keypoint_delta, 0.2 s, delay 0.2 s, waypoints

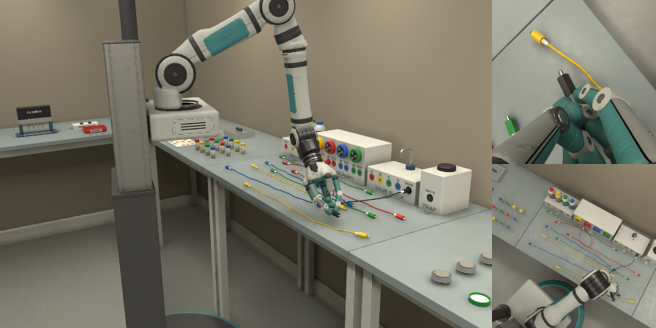R 243 533 1361, 27 77 -58, -33 64 69, 20, tips 0 30 92, 10 -1 148, -4 -9 129, 7 -13 111, -9 -2 147. Base. Camera 578, -1 27 96, 100 3 0

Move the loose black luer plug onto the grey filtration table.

R508466482488492486490500493t500498506i494501497m495496493r504498493l505502497 B500500500
